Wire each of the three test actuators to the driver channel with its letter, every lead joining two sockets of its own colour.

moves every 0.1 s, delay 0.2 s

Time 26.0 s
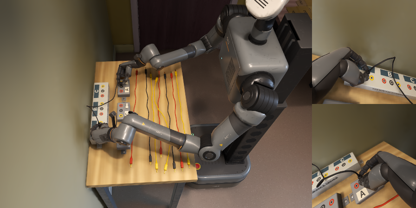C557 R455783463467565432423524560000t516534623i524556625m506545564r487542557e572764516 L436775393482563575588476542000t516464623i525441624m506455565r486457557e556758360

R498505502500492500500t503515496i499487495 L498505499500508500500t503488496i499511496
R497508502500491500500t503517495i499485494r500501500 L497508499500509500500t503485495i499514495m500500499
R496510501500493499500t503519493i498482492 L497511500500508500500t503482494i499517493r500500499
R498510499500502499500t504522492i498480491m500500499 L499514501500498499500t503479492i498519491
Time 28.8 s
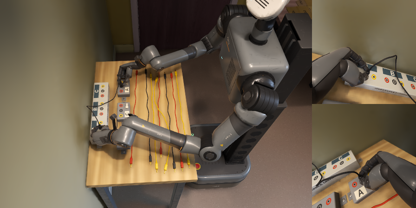C557 R455786463467565431423524559000t514536623i524555625m506545563r486543557e573764515 L435778392481563575588477541000t515463622i524443624m506455564r486457557e556758360

R497498500t509525490i498477488 L499498500t506478491i499521490
R497497501t509524491i498478489 L499496500t506480492i498520491
R498497501t509523491i498479490 Lt506481493i498519491
Rt509522492i498480491 Li499518491
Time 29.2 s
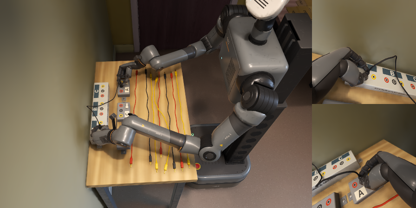C557 R455786463468565431423525559000t514535623i524555625m506545563r486543557e572764515 L435778392482563575588476541000t514462622i524443624m506455564r486457557e556758359

R498497500i498481491 Lt507482493i499518492
Li499517492
Rt509521492 Lt507482494i499517493
R498501500 L500501501
R499505499t507516495i499486494 L500505502t505487496i499513495
R499505499t502506499i499495499 L500505502t502495498i500504498
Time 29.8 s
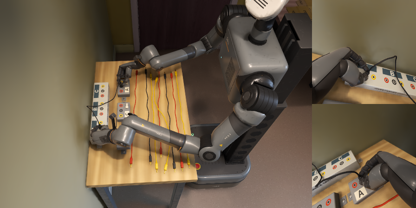C557 R455786463468565431423524559000t514535623i524555625m506545563r486543557e572764515 L435778392482563575588476541000t514463623i524443624m506455564r486457557e556758359

R498505499t499500500i500501500 L500505502t499500500i500500499
Rt499499500i500501500 Lt499502500i500499500
Rt499499500i500502500 Lt500502500i500499500
R499501499t500499500i500503500 Lt500502500i500499500
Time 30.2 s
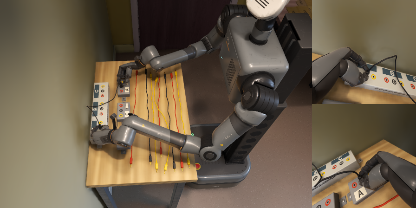C557 R455787463467565431423524559002t514532624i524556625m506545563r486543557e572764515 L435778392481563575588477541000t513464623i525441624m506455564r486457557e556758360

Rt501497500i501505500m500500502r500499501 Li500499500
Rt503497500m500499506r500499505
Rt503498499m500498507r500497507
Rt502500500i500502500m500499507r500498507
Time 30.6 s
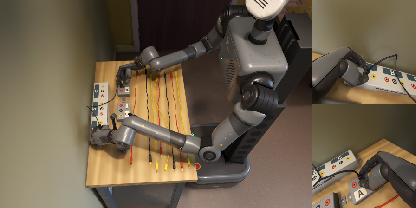C557 R455787463467565431423524559007t515530624i525560625m506545565r487542558e572765515 L435779393482563575588476541002t513466623i525440624m506455564r486457557e556758360

Rt501501500m500500506r500499505 L500500499i500501500
R501496501r500500503 L500497498
R501492503 L501492497
R502485504502500499500t500501500m500500501r500500501 L504483496498500500500
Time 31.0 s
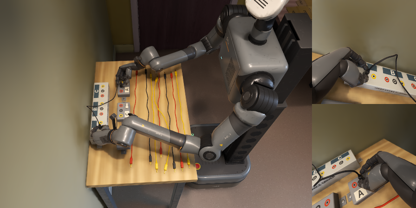C557 R455787463467565431423524559007t516529624i525562625m506543573r487540566e572765515 L435779392482563575588476541002t513466623i525440624m506455564r486457556e556758360

R504479505504499499500m500500501 L507476495496501500500
R505474505507498498500 L511470495492502501500
R506472504510498497500e485491512 L515467495489504501500t501502500i500499500m500501504r500501503
R505473504513497496500 L519469494486505501500t502503500m500501507r500502506
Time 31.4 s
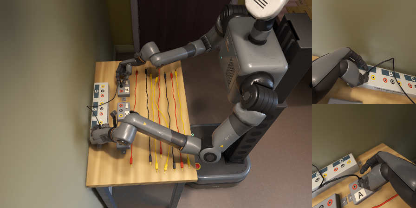C557 R456778465469570435423522560006t516530624i525562625m506544575r487540566e570763518 L438769390482568571588479542002t513466623i525440624m506455564r486457556e556758357

R506476505516497495500 L522472493484505502500t503503501i500498501m500502507r500502507e503493480
R507477507517497495500 L524478490482505502500m500500506r500501506
R509479508517497495500 L526483487482505501500i500499500m500500505r500501505
R511483508516496495500 L526490483483506501500
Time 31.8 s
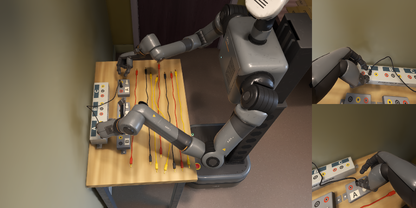C557 R459768469476584452422512561006t516530624i525562625m506544575r487540566e561758522 L448758386485583553591491539005t516469623i525438625m506457571r487459563e558755349

R513487508516496495500 L525496480483506501500r500500502
R516491506517496495500 L524501477482505501500
R519495505517497495500 L523505475482505501500
R521498504517497495500 L523506475483505501500
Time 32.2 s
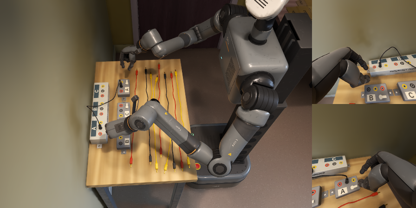C557 R464762472483594470419504559006t516530624i525562625m506544575r487540566e556755524 L458755379487593534594501534006t516469624i525438625m506456574r487460567e563753342

R522500503517496495500 L524506476483505501500
R522502503516496495500 L524507476482505501500
R521503502516497495500e493492506 L524507477482505501500
R520506501517497495500 L526509480483505501500
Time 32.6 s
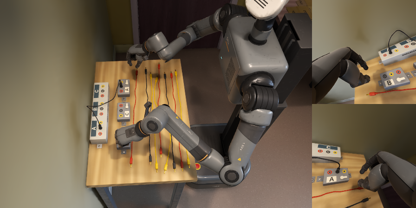C557 R475762475491600498416493553006t516530624i525562625m506544575r487540566e553751528 L470759366486599505596512524006t516469624i525438625m506456574r487460567e575750332

R518510499517497495500e496501496 L527512484483505501500
R517514498516497495500e516529468 L529514488483505501500
R517516497516497495500e532543451 L530516492483505502500
R518518498517497495500e529531460 L530518494482505502500
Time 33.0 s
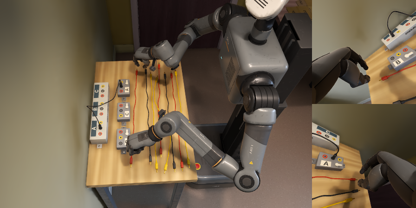C557 R483766476497597523413486547006t516530624i525562625m506544575r487540566e554755523 L482764358484597480597518513006t516469624i525438625m506456574r487460567e589746325

R518517497517497495500e521517475 L529519496482505501500
R517518497517497495500e517511483 L526520497483505501500
R516519497517497495500e515508488 L524521497483505501500
R516519497516496495500e513506491 L525522497483505501500
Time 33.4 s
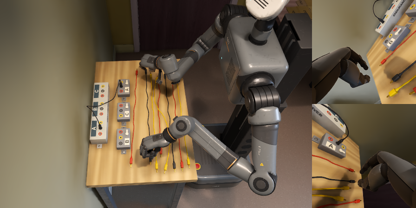C557 R491773476502588547409481538006t516530624i525562625m506544575r487540566e565764510 L495772355480587456597522499006t516469624i525438625m506456574r487460567e601742322

R516520497515497495500e513505494 L527522498484505501500
R514520498513498496500e514504493 L527521499487504501500
R511519499510498497500e516504493 L525519500490502501500
R508515500506498498500e514504494 L520515501494501500500
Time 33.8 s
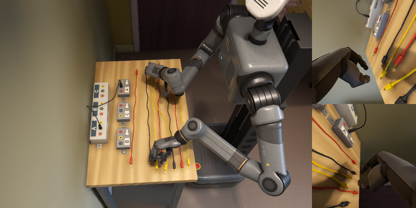C557 R497780476504576565407479530006t516530624i525562625m506544575r487540566e569766507 L505780354475576440597522488006t516469624i525438625m506456574r487460567e607740321

R506511500503499499500e511503496 L514510501498501500500
R503505500e506502497
L502501500
R500500500500500500500 L500500500
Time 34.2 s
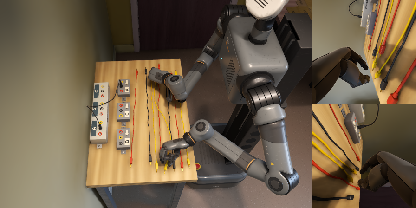C557 R501786476504570571406479526006t516530624i525562625m506544575r487540566e575768505 L512785354474571435596522485006t516469624i525438625m506456574r487460567e613737321

hold
R499501500t500501500i500499500
R497506496t501505499i500495499m500500499e503501491 L500503500500498500500
R496511491t500502500i500498500m500501500e506503484 L499507501500497500500
R496514489t501505499i500495499m500500499e503503485 L499509501500498500500
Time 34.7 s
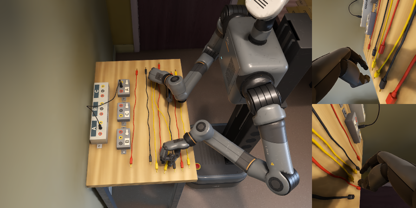C557 R501786476504570571406479526006t517530624i525562625m506544575r487540566e576768505 L512785354474571435596522485006t516469624i525438625m506456574r487460567e613737321

R496514490t500499500i500501500m500500501e499502490 L500510500
R498511495500499500500t500499500 L500510500
R500508500 L500509501
R503505506 L500508501
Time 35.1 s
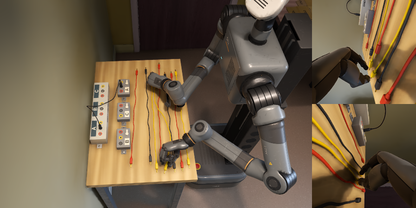C557 R499792471504570571406479526001t517534623i525558624m506544575r487540566e577769499 L512790354476571434597522488006t516469624i525438625m506456574r487460567e613741324

R506502510e513500502 L500507500
R506501510e515501500 L500505500
R504502508e511500500 L501504500
R501502506e506500500
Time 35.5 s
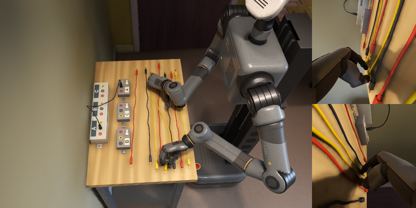C557 R500794474504570571406479526003t517533623i525560625m506544575r487540566e581769500 L512793354476571434597522487006t516469624i525438625m506456574r487460567e612742324

Lt501501500
Rt501503499i500497499m500500499
Rt501508498i499492497m500500497r500500498 Lt502498500i500502500
Rt502514496i499487495r500500497 Lt502496500i500504500
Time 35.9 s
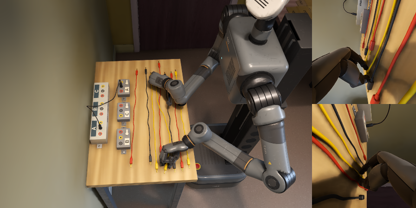C557 R501794476504570571406479526003t516533623i525560625m506544575r487540566e583769500 L512793354475571434597522487005t515469623i525438625m506456574r487460567e612742324

Rm500500497 Lt501496500
Rm500500497r500500497 Lt501495500i499504500
Rm500500497r500500497 Lt501500500i500505500
Rm500500497 Lt501497499i500503499
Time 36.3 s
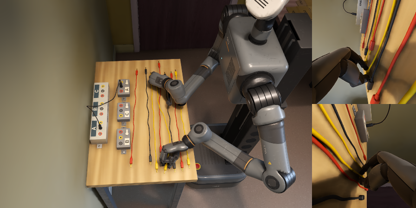C557 R501794476504570571406479526000t515537622i525558624m506544572r487540564e583769500 L512793354475571434597522487001t516466623i525441625m506456574r487460567e612742324

Rm500500497r500500497 Lt501492497i499508496m500500498r500500498
Lt502485495i499512494m500500497r500500497
Rm500500497r500501497 Li499513495
Lt503488496m500500497r500500497
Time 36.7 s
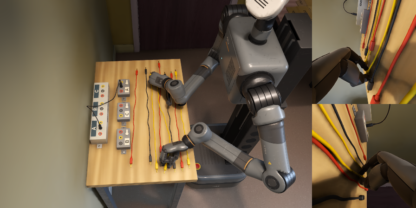C557 R501794476504570571406479526000t515537622i525558624m506544569r487540561e583769500 L512793354475571434597522487000t516465623i525442625m506456574r487460566e612742324

Rm500500497r500501498 Lm500500497r500500497
Lm500500497
Lm500500497r500500497
R500500500t503511497i499488496m500501499r500501499 L500500500t504488496i499513494m500500497
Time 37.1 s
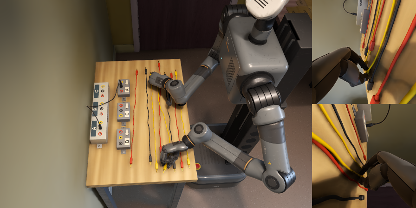C557 R501794476504570571406479526000t515537622i525558624m506544565r487541558e583769500 L512793354475571434597522487000t515464623i524442624m506456570r487460562e612742324

R500495500499500500500 L499496501501500499500
R500489500497500501500t503510497i499490497m500501499r500501499 L496489504503500498500t504490497i499512495m500500497r500499497
R499481500494501502500t503506498i499495498 L490480509506500498500t503494499i499506498m500500497
R498474500491501503500t503504499i500496499 L484474515509500497500t503496499i499505499m500499498e486506501
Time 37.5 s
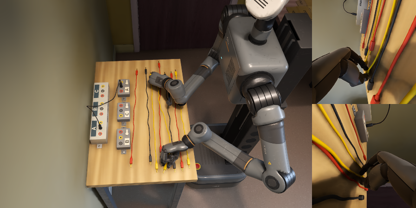C557 R501793476504571570406479526000t515537623i524556624m506545564r486542557e583769500 L512792355476572435597521488000t515464623i524443624m506456567r487460560e612742324

R497469500489501503500 L477469520511499496500t503495499r500499499e476512504
R495466500488501504500t502505499m500500501r500500501 L473466523512499496500
R493464500487501505500 L473463527513500496500r500499500
R492464500487501504500 L477463529514500495500
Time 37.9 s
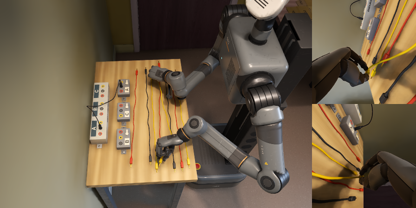C557 R500783476502579561407480529000t516536623i524557624m506545563r486543556e584769500 L506783361479580444598519491000t516465623i524442625m506456564r487458557e606744325

R490466499486501504500 L481465529514499496500
R488468499486502505500e485500489 L485468529515499499500
R487473499488502505500 L487472527515497502500
R486477499489501504500 L488476525515495504500
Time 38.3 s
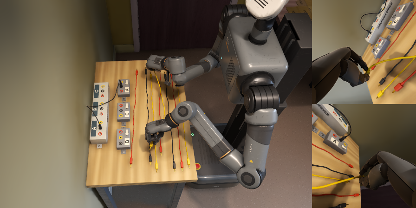C557 R495766474497591540409481536000t516536623i524557624m506545564r486543557e579770494 L494765375485592464599514495000t516465623i524442625m506455564r486458557e587754334

R486481500490501503500 L488481522514493507500e485509517
R486483500491502503500 L488485519513492509500
R487485499491502503500 L486487517513492509500
R488486499491501503500 L484487516513491509500
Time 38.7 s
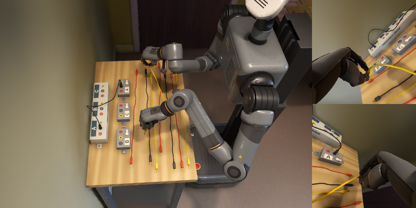C557 R490758474493596526410483541000t516536623i524557624m506545564r486543557e574769490 L489756385481596482598520505000t516465623i524442625m506455564r486458557e580758340

R488487500492501503500 L483487516512490509500
R488488500492501503500 L482489517512490509500
R488490499492502502500e486497499 L480490516512489508500
R487490499492502502500e483496506 L480492515511489508500
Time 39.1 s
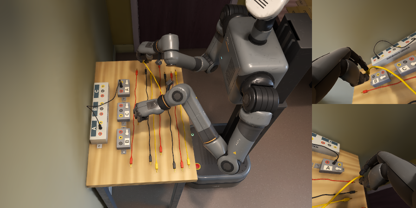C557 R483751473490599512412485546000t516536623i524557624m506545564r486543557e568768483 L481750394467594498591532526000t516465623i524442625m506455564r486458557e575762351

R487493500492502503500e487497503 L480494514511489508500
R487495501492502503500e492498498 L479496512512488508500
R487497500492501502500e493497501 L479498508512488507500
R487498500492501502500e492497508 L479499505511488506500
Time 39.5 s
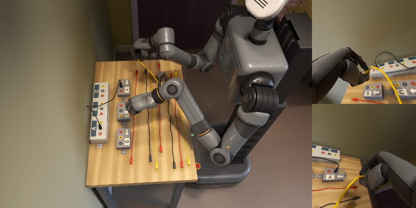C557 R478747472487599501414488549000t516537623i524557624m506545564r486543557e563767484 L472747400457590507582536544000t516465623i524442625m506455564r486458557e570764358

R486499501492502502500e492498512 L478500503511487506500
R486500501491502502500e492498513 L478501501511486506500e487497509
R486500501491502503500e493498513 L479500500511487506500e482493502
R487500500492502503500e493498513 L479500499510487505500e480492501
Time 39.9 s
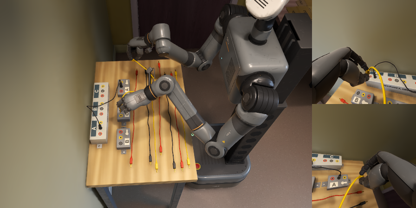C557 R471747472484598488416493553000t516537623i524557624m506545564r486543557e558765488 L461746403445582514566533567000t516465623i524442625m506455564r486458557e564764367

R487499500492502502500e493497513 L479501499510486504500e479490503
R486500501492502502500e494496512 L478501500511486504500e478489505
R486501501492502502500e496497509 L478501500510485504500e478488506
R487502501491502502500e497498506 L479501500510485503500e477487507
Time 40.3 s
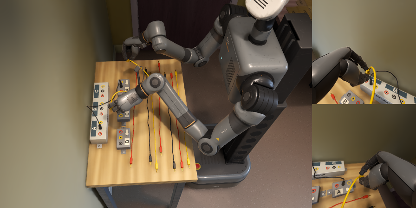C557 R465746471480595476417497556000t516537623i524557624m506545564r486543557e555764494 L451746402436576514548525584000t516465623i524442625m506455564r486458557e555760368

R488504501491502502500e500500505 L481502499510485502500e478487508
R490507501492502502500e502500505 L483503500510485502500e480487509
R491509500492502502500e505501509 L485505501509485502500e482487511
R493511501492502502500e506501514 L488506501509485501500e485489515
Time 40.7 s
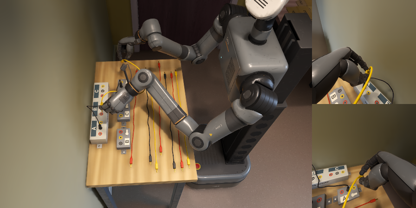C557 R460747471478591465419502558000t516537623i524557624m506545564r486543557e554763496 L443746402430571510529515595000t516465623i524442625m506455564r486458557e548756371

R494514501492502501500e508501516 L490507501509485500500
R496515501491502501500e510501514 L492507501509485500500
R497515501491502502500e512503507 L494507501509484500500
R497515501492502502500 L495508502509484499500
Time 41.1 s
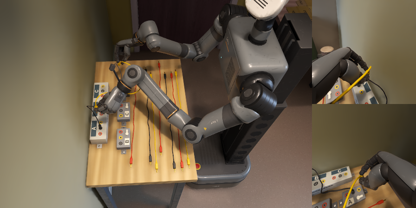C557 R456753471475585454421509560000t516537623i524557624m506545564r486543557e558764502 L436749402427568503503499600000t516465623i524442625m506455564r486458557e540750379

R497516501492502501500 L495508502508484498500
R498517501492502501500 L496509501508485498500e489486516
R499521500493502501500e515503503 L498515502507487498500e491488508
R500527500494502501500e516503505 L499521501505489499500e493491504
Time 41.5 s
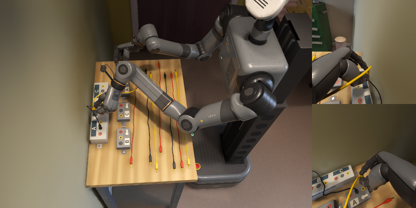C557 R454760471472578444422516561000t516537623i524557624m506545564r486543557e564766502 L434753402428569494479486597000t516465623i524442625m506455564r486458557e535745388

R501531500496501501500e516502506 L501526501504493499500e497497501
R501532500e514501506 L503530500503496499500e502502499
R500527500499500500500e510501503 L505528499
R500520500e507502500 L506523500t501493498i499506498
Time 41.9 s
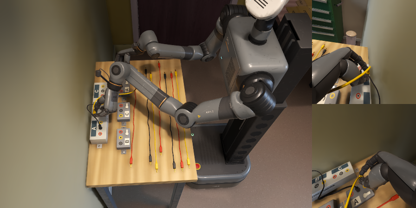C557 R454772471470573439423520561000t516537623i524557624m506545564r486543557e570767505 L434763402431571489465479591000t516465623i524442625m506455564r486458557e534743389

R500511500e504501500 L507514500t502492498i500507498
R500505500 L506507499t502490497i499508497
L503503498t502488497i499509497
Lt503486496i499511496m500500499r500500499
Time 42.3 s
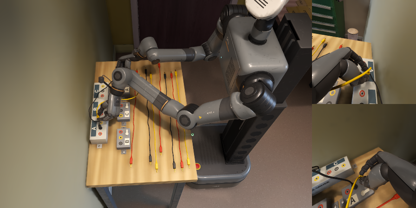C557 R454779471470573438423520561000t516537623i524557624m506545564r486543557e572767505 L436771403431571489464479591000t515466623i524444624m506455564r486458557e537746389

L500501499t503485495i499512495
Lt504483495i499514494
hold
hold
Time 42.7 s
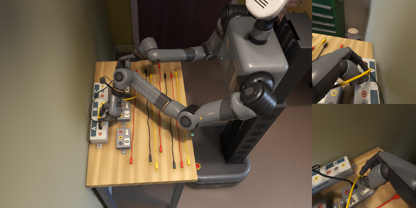C557 R454780471470573438423520561000t516536623i524557624m506545564r486543557e572767505 L437772402431571489464479591000t514465623i524445624m506455563r486458556e537746388

Lt505486496i499512495
Lt505492498i500506498r500499500
L499502499501499500500
L498504498502499499500r500500501
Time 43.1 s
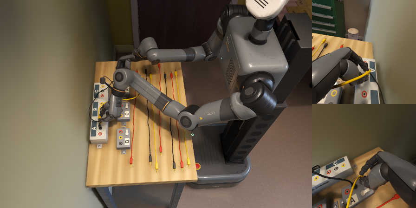C557 R454780471470573438423520561000t516536623i524557624m506545564r486543557e572767505 L437772402431571489464479591000t513465623i524445624m506455563r486458556e537746388

L498505499m500500501
L499505499t503489497i499508497
L499505499t503488496i499510496
L499506499t504486496i499511496r500500499
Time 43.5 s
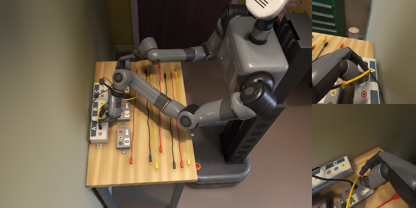C557 R454780471470573438423520561000t516536623i524557624m506545564r486543557e572767505 L436773402431572490463478590000t514465624i524444625m506455564r486457557e537746389

Lt504485495i499512495m500500499
Lt504483495i499513494
Li499514494
hold
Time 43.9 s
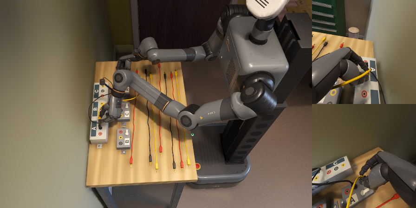C557 R455780471470573438423520561000t516537623i524557624m506545564r486543557e572767505 L437773402431572490463478590000t514465623i524445624m506455564r486457556e537746389

Lt505482494
hold
L498501499
L497499499
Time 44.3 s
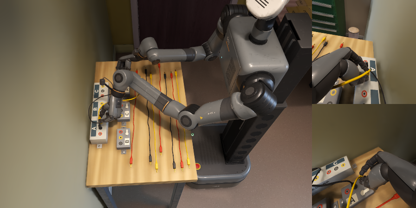C557 R455780471470573438423520561000t516536623i524557624m506545564r486543557e572767505 L436773402431572490463478590000t513465623i524445624m506455563r486457556e537746389

L498499499
L499500499
L499503499
L499506499
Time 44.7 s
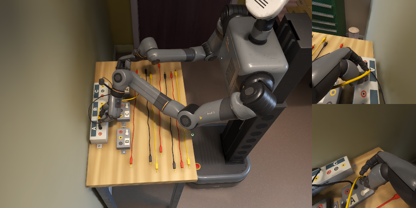C557 R454780471470573438423520561000t516536623i524557624m506545564r486543557e572767505 L436773402431572490463478590000t513465623i524445624m506455563r486457556e537746389

hold
hold
hold
L499501499
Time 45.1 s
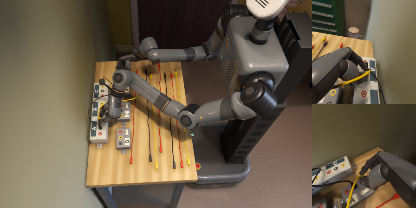C557 R455780471470573438423520561000t516536623i524557624m506545564r486543557e572767505 L436773402431572490463478590000t513465623i524445624m506455563r486457556e537746389

L500499500
L500499501
L501500502
L501503501t505486496i499512495
